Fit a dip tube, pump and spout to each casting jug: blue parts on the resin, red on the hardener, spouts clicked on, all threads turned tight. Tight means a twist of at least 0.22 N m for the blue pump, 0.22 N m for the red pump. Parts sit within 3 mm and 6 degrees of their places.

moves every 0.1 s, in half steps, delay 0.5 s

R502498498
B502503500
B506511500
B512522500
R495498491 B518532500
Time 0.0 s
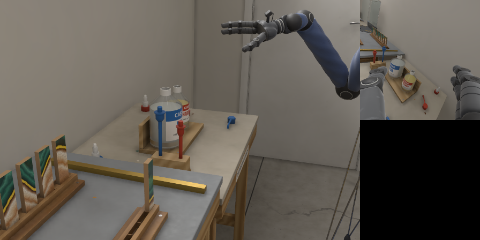C520 R557576674407519468464471589152t500408677i515590678m485590678e701643730

B524541500
B528549500
B531554500
B533558500
B534558500
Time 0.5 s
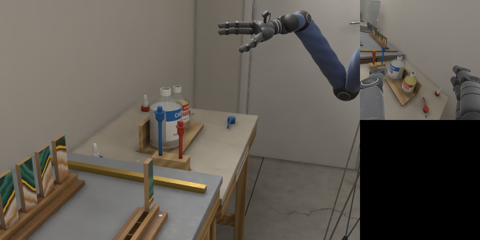C520 R551576670407519468464471589152t500408677i515590678m485590678e696643726

B532555501
B529552501
B526547500
R504496497 B522538500
B516528500
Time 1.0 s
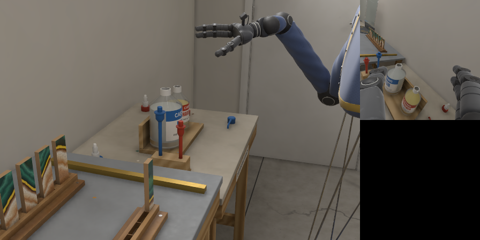C520 R523576648407519468464471589152t500408677i515590678m485590678e667643704

B510517500
hold
hold
hold
hold
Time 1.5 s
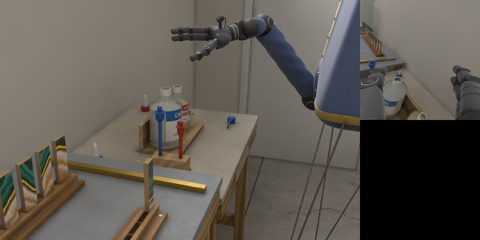C520 R504576633407519468464471589152t500408677i515590678m485590678e650643691

hold
hold
hold
hold
R497502480504496497500t500506500i500494500m500494500
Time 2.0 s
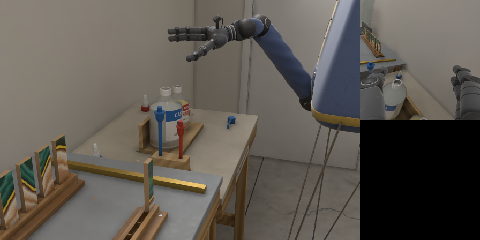C520 R502576632407519468464471589152t500408677i515590678m485590678e645643688

R490510459508490497500t500512500i500488500m500488500
R485516437511482494500t500511500i500489500m500489500
R483520422517474490500t500509499i500490499m500490499
R479520412520466487500t500507499i500490499m500490499e405454542
R476522404524458486500t500506500i500489500m500489500
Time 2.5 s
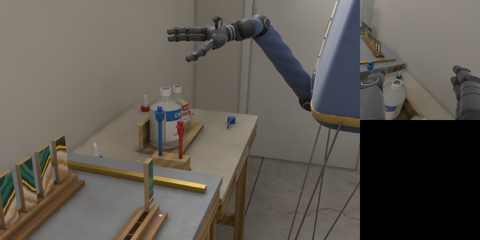C520 R501576630408520467463471588152t500410677i515589678m485589678e644642688

R476524400525452488500t500506500i500488500m500488500
R474524401525450488500t500507500i500487500m500487500
R476526402523450489500t500508500i500488500m500488500
R476526400521448491500t500508500i500488500m500488500
R476526402517450492500t500508500i500488500m500488500e392434505
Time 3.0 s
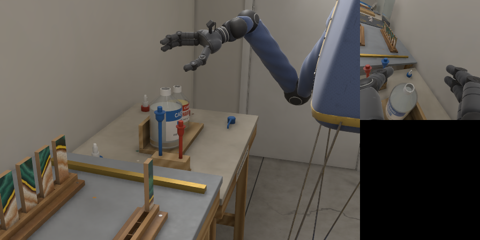C520 R497582613418531452443463574125t500424676i515572678m485572678e630637693

R476528404515454494500t500509500i500488500m500488500e405410530
R478528420512464496500t500510500i500488500m500488500e428410537
R482530434508474497500t500510500i500490500m500490500e448424530
R488530455504484497500t500509500i500495500m500495500e473448524
R492526473t500511500i500496500m500496500e492478513
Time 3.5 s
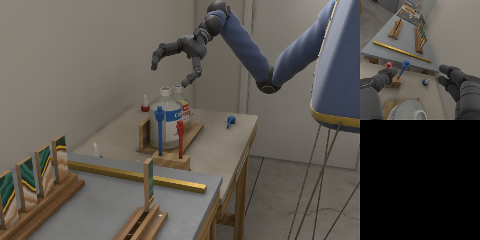C520 R491590587447548430416457534096t500435677i515554678m485554678e598625694

R496516486t500512500e503498504
Rt500503500i500497500m500497500
Rt500513498i500488498m500488498
Rt500502500i500499500m500499500
Rt500514497i500493498m500493498
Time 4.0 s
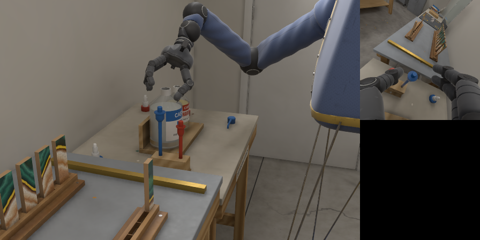C520 R487599569468555423409459508066t500451677i515539678m485539678e580604701

Rt500498501i500506501m500506501
R501496496
hold
R501496496
hold
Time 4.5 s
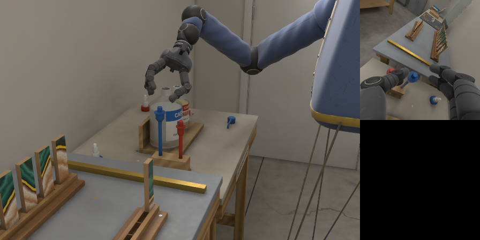C520 R486600569468555423409459508047t500463676i515533677m485533677e580605701

hold
R503516492t500504500i500497500m500497500
R502532486t500512500i500488500m500488500
R502536484t500513500i500488500m500488500
R500530484t500502500i500498500m500498500
R500526484t500506498i500496499m500496499
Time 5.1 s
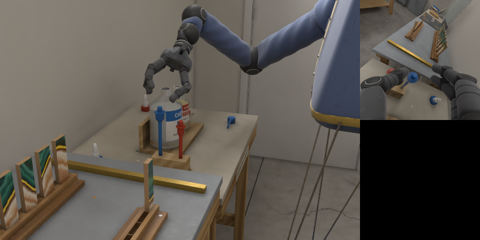C520 R486600568468555423409459508054t500461677i515537678m485537678e580605701

R498520484t500506500i500495500m500495500
R497510490t500505500i500495500m500495500
Rt500504500i500496500m500496500
R502498498500500498500t500505500i500495500m500495500
R502498498i500495500m500495500
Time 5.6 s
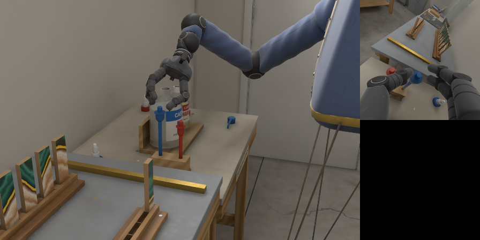C520 R486608565468555423409459508035t500471677i515529678m485529678e582610698

R500498498500500500500t500504500i500495500m500495500
Rt500505500i500495500m500495500
R502498498i500495500m500499500
Rt500504500i500495500m500501500
Rt500499500i500495500
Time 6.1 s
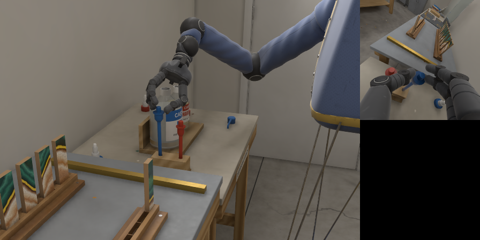C520 R486610564468555423409459508020t500479676i515521678m485521678e582611697

Ri500495500
Ri500495500
Ri500495500
Rt500503499i500499499m500497499
Rt500507498i500497498m500494498
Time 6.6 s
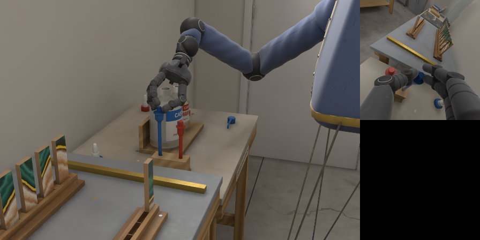C520 R486610564468555423409459508010t500485677i515514678m485520678e582611697

Rt500511496i500495497m500491497
R502494498t500505498i500498499m500495498
R502478498
R501458496t500505498m500494498
R499436496t500506498i500499500
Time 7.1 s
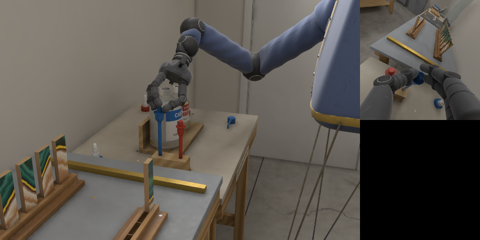C520 R486610564468555423409459508007t500484676i515508678m485519678e582611697

R502420498t500508497i500498499m500493498
R503418504500502500500i500497499m500492498
R502428514500504500500t500509496
R505430534500506500500i500498499m500491497
R508424553500508500500m500490497e514436557
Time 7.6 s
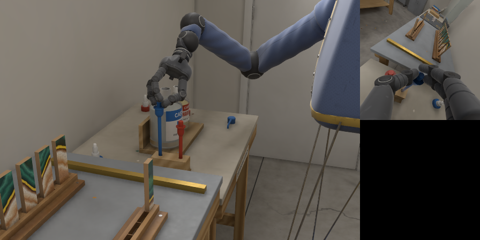C520 R486602564468555423409459509004t500486676i515506676m485518677e578607698

R507418566500510502500e527416575
R508416568498512502500e532424568
R507414566498514500500
R507414566498514500500
R507414566498514500500
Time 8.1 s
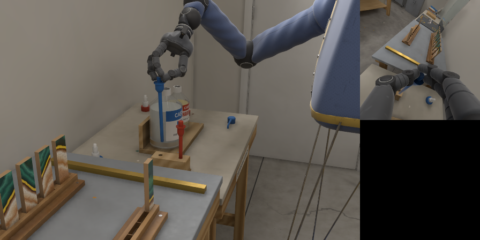C520 R486584570465555424409459512000t500488675i515503675m485518678e574598701

R510414567498514500500
R510418567498514502500e540446543
R508428568498512502500e558428554
R507446566500510500500e562440552
R506468558500508500500e556470536
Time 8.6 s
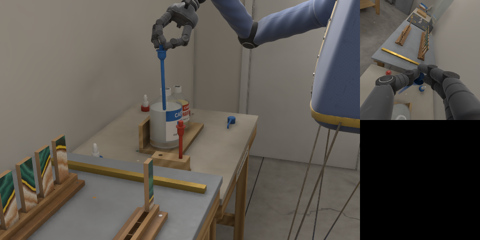C520 R488561590455554429412459525000t500488675i515503675m485518678e581576719

R504496540e546500522
R501512524500502500500
R501514506
R502504500500502502500
hold
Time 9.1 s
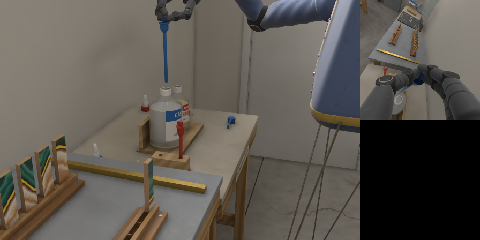C520 R490545608447553433416458534000t500488675i515503675m485518678e593561730

R503498495500500500500
R501498496
hold
R499500496
R503516493503500504500
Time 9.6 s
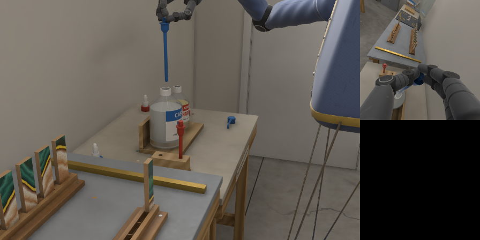C520 R490547612446552434416458535000t500488675i515503675m485518678e597563732

R505536493503500506500
R503560493
R501576496500500502500t500506498m500489496
R501588496
R502594498
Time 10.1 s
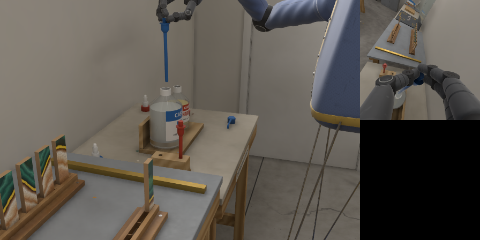C520 R490548612446552434416458535000t500488675i515503675m485518678e597563732

R502594498
R502594498
R501592496
R502588498
R502572498e536532495
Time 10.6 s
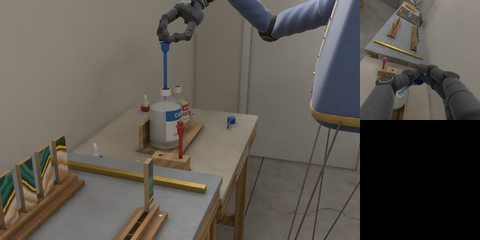C520 R490567611445551434417456534000t500488675i515503675m485517678e604574731

R502556498
R502540498
R500532498
R502528498502500500500
R502526498
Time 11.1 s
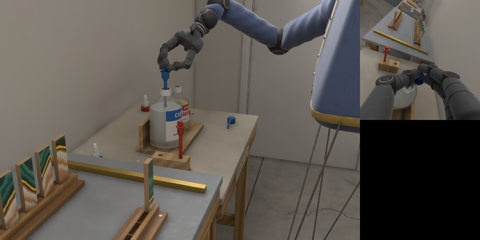C520 R490593611445551434417456535000t500488675i515503675m485517678e616590728

R502524498
R501522496
R499512496
hold
R500504498
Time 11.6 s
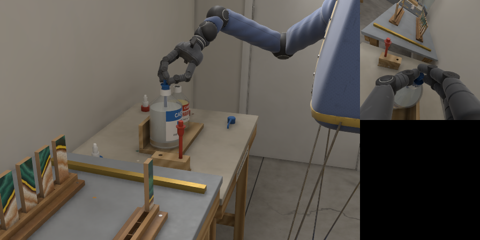C520 R490602611445552434417455534000t500488675i515503675m485517678e619594727

hold
Rt500503499m500490497
Rt500501500m500497499
R502504498500502498500t500499500i500501500m500501500
Rt500497500i500502500m500502500
R499502496t500495500i500504500m500502499
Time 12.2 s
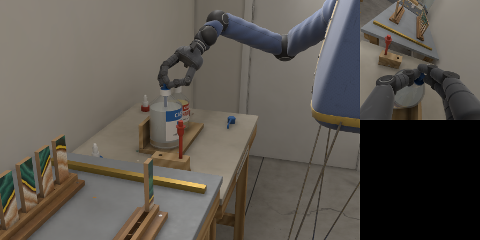C520 R490605611445551434417455534000t500490675i515503675m485518678e620595726

Rt500493501i500505500m500503499
Rt500489503i500511502m500504500
Rt500487503i500511502m500502500
Rt500485504i500509502m500499500
Rt500485505i500506502m500496500
Rt500484505
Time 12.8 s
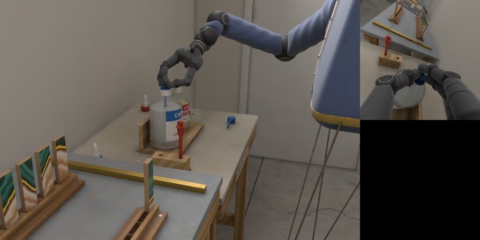C520 R490605611445551434417456535002t500489673i515506675m485522678e620596726

R504502497t500478505i500507501m500503500
R508488501t500471505i500510500m500508500
R515472506502498500500t500469504i500509500
R518454499502496500500t500494500
R522454485502494500500t500508498
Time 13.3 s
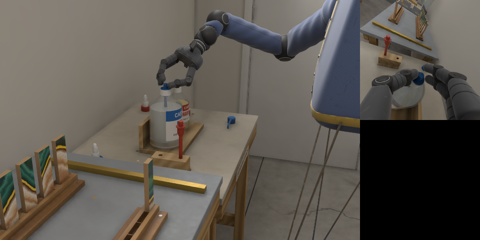C520 R490604611444551435418456535013t500485673i515518678m485522678e620595726

R526470458502490498500t500512499
R527486434504488497500t500508499
R528504411504482497500
R526516399503480495500
R523528396503478495500t500501500
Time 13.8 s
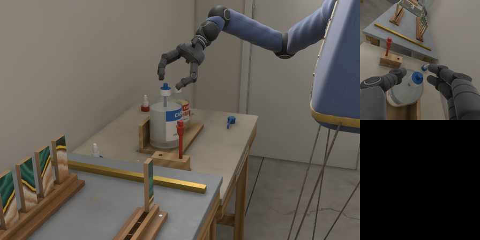C520 R492599612445552434417456534050t500456678i515528678m485529678e620592728

R523534396503478495500
R520536398504478497500e437522458
R518538402504480497500
R514540415504484497500
R510538432502488498500
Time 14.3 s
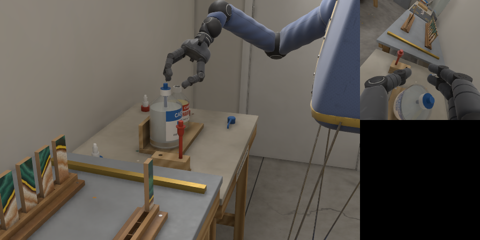C520 R500598592457555429412457521039t500468677i515529678m485529678e605595722

R504532455
R498528472
R498516488
R501504494500498500500
hold
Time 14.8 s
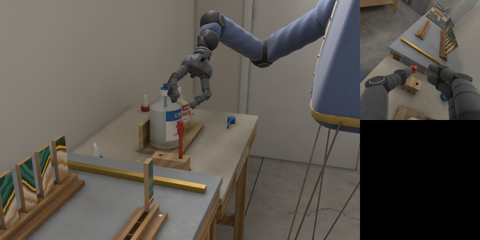C520 R505609568471558424409459504038t500469677i515529678m485529678e590602710

hold
R495506491t500504500i500496500m500496500
R492514483t500505500i500495500m500495500
R491520481t500501500i500499500m500499500
R494520485t500504499i500497499m500497499
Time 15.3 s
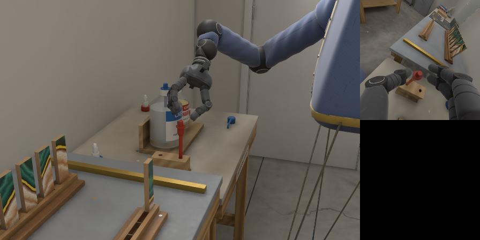C520 R505614563472558423409459502038t500469677i515529678m485529678e589605707

R496518486502502500500t500501500i500499500m500499500
R498512488t500504499i500496499m500497499
R499506492t500502500i500498500m500498500
R499502496500500498500t500504500i500496500m500496500
Rt500504501i500496501
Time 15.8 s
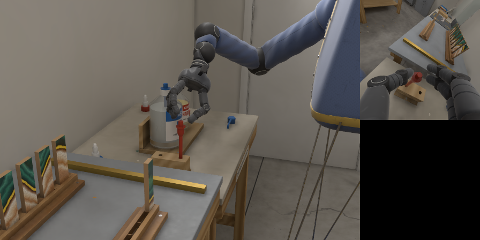C520 R503617560473558423409459502031t500473677i515526678m485526678e588607705

Rt500504500i500496500m500496500
Rt500505500i500495500m500496500
Rt500505500i500495500m500496501
Rt500505500i500495500m500496500
Rt500505500i500495500m500501500
